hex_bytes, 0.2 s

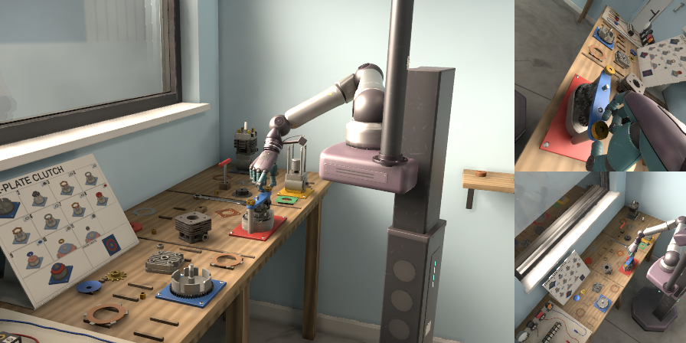R 37 518 1663, 0 100 0, -52 0 -85, 21, tips 17 22 106, 17 72 108, 6 44 74, -10 41 66, -22 40 59. Base. Camera 618, 0 26 97, 100 -1 0

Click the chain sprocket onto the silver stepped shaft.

7E389C7417FC7C9731C728008008008008008008008008008008008008087F4815800800800
